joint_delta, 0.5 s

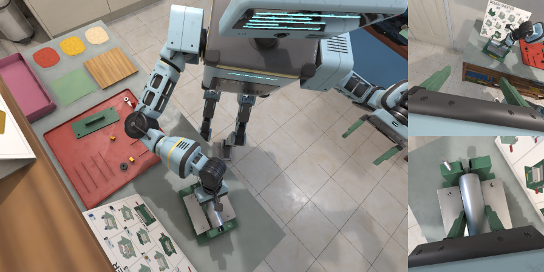R joints 86 25 -68 99 -136 86 34, 571 -79 96, 41 10 -91, 48 -87 12, 43. L joints 22 60 50 134 -76 90 -5, 367 368 351, 58 -52 -62, -67 -75 1, 110. Torso joints 413. Base. Camera 664 -170 947, -41 4 -91, -10 99 9

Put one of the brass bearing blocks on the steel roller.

R499502503503503498500515
